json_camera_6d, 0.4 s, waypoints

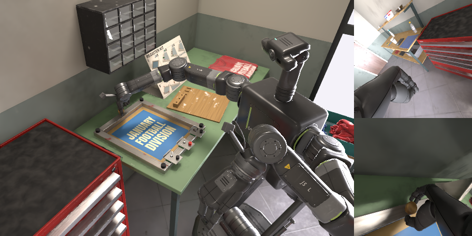R -317 -40 1523, -4 79 62, -25 -60 76, 38, tips 15 20 124, 24 73 125, 6 73 125, -10 41 63, -22 40 56. L 81 226 650, -5 79 61, 87 -27 41, 0, tips 13 -49 121, 21 -45 123, 5 -50 125, -12 -51 122, -28 -88 110. Base. Camera 975, 5 -79 -61
{"right": {"position": [-0.317, -0.040, 1.523], "rotation": [-0.967, 0.125, -0.223, -0.253, -0.604, 0.756], "gripper": 0.038, "thumb": [0.015, 0.020, 0.124], "index": [0.024, 0.073, 0.125], "middle": [0.006, 0.073, 0.125], "ring": [-0.010, 0.041, 0.063], "little": [-0.022, 0.040, 0.056]}, "left": {"position": [0.081, 0.226, 0.650], "rotation": [-0.485, -0.556, 0.675, 0.873, -0.266, 0.408], "gripper": 0.000, "thumb": [0.013, -0.049, 0.121], "index": [0.021, -0.045, 0.123], "middle": [0.005, -0.050, 0.125], "ring": [-0.012, -0.051, 0.122], "little": [-0.028, -0.088, 0.110]}, "base": [0.000, 0.000, 0.000]}

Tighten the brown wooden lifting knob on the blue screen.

{"right": {"position": [-0.317, -0.039, 1.522], "rotation": [-0.533, 0.503, -0.680, -0.845, -0.354, 0.400], "gripper": 0.039, "thumb": [0.015, 0.020, 0.124], "index": [0.024, 0.073, 0.125], "middle": [0.006, 0.073, 0.125], "ring": [-0.010, 0.041, 0.065], "little": [-0.022, 0.040, 0.059]}, "left": {"position": [0.080, 0.226, 0.650], "rotation": [-0.484, -0.552, 0.679, 0.874, -0.262, 0.410], "gripper": 0.001, "thumb": [0.021, -0.082, 0.098], "index": [0.019, -0.026, 0.112], "middle": [0.005, -0.038, 0.118], "ring": [-0.012, -0.051, 0.122], "little": [-0.027, -0.087, 0.110]}, "base": [0.000, 0.000, 0.000]}
